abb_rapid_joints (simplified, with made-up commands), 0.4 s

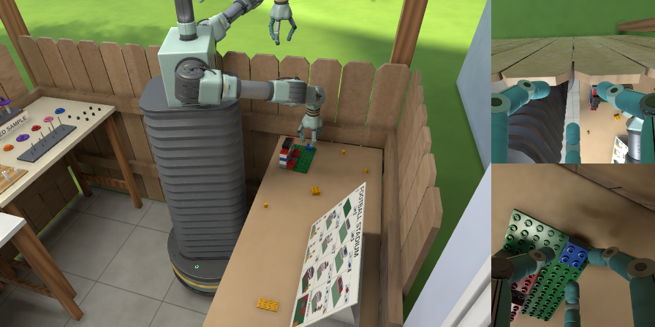R joints 79 -8 -119 58 -105 72 -107, 517 71 56, 0 -1 -100, 90 -43 0, 44, tips 0 -32 148, 24 14 146, -26 14 147. L joints 110 54 -75 116 -122 146 21, 384 272 476, -1 0 -100, 99 17 -1, 60, tips 0 38 146, 33 -19 147, -33 -19 147. Torso joints 483. Base. Camera 247 -1236 1014, -3 77 -64, 100 -1 -5
T_ROB_R: MoveAbsJ [78.9,-7.5,-119.2,58.0,-105.0,71.8,-107.3], v10, fine, tool0;
T_ROB_R: g_MoveTo 43.8;
T_ROB_R: Set_thumb [0.0,-32.3,147.9];
T_ROB_R: Set_index [24.4,13.7,146.4];
T_ROB_R: Set_middle [-26.0,13.7,147.1];
T_ROB_L: MoveAbsJ [110.1,54.1,-75.2,116.4,-122.3,145.6,20.5], v10, fine, tool0;
T_ROB_L: g_MoveTo 59.8;
T_ROB_L: Set_thumb [0.0,38.0,146.2];
T_ROB_L: Set_index [33.0,-18.8,146.6];
T_ROB_L: Set_middle [-32.6,-19.2,146.5];
Set_torso [482.7];
Set_base [0.0,0.0,0.0];

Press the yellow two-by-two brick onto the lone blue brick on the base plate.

T_ROB_R: MoveAbsJ [83.6,2.3,-120.2,73.0,-106.9,69.6,-106.7], v150, fine, tool0;
T_ROB_R: g_MoveTo 61.1;
T_ROB_R: Set_thumb [0.0,-38.3,146.9];
T_ROB_R: Set_index [33.4,19.7,146.4];
T_ROB_R: Set_middle [-32.9,19.3,146.7];
T_ROB_L: MoveAbsJ [110.1,54.1,-75.0,116.6,-122.2,145.7,20.8], v10, fine, tool0;
T_ROB_L: g_MoveTo 59.9;
T_ROB_L: Set_thumb [0.0,37.4,146.3];
T_ROB_L: Set_index [32.6,-18.9,146.0];
T_ROB_L: Set_middle [-32.6,-19.2,146.4];
Set_base [-0.1,-0.1,0.0];
